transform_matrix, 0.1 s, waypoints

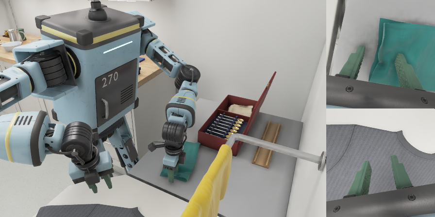R 305 -367 172, 1 21 -98, 71 69 15, 34. L 394 -81 18, -1 1 -100, -18 98 1, 53. Base. Camera 748 -717 750, -46 73 -50, 86 52 -2
right matrix: -0.705 0.709 0.011 0.305 0.695 0.689 0.205 -0.367 0.138 0.152 -0.979 0.172; gripper: 0.034
left matrix: -0.983 -0.184 -0.006 0.394 -0.185 0.983 0.006 -0.081 0.005 0.008 -1.000 0.018; gripper: 0.053
base: 0.000 0.000 0.000

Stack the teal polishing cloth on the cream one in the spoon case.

right matrix: -0.706 0.709 0.011 0.305 0.695 0.689 0.205 -0.367 0.138 0.152 -0.979 0.172
left matrix: -0.983 -0.182 -0.002 0.395 -0.182 0.983 0.004 -0.086 0.001 0.004 -1.000 0.018; gripper: 0.057
base: 0.001 0.000 0.000
